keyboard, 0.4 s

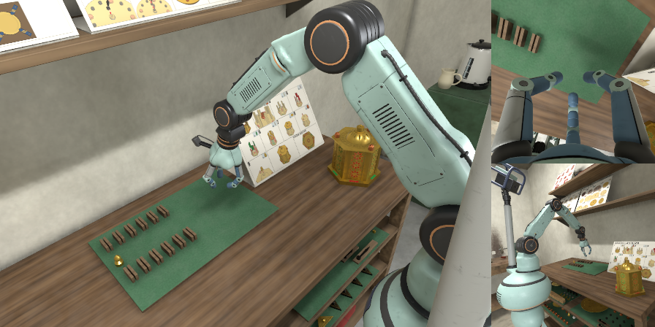R -102 616 799, -21 97 15, 76 6 65, 37, tips 0 -27 146, 23 13 147, -23 13 146. Base. Camera 1587, -3 57 82, 100 5 0

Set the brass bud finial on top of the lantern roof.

> a83 f19 s46 i4 q13 x1
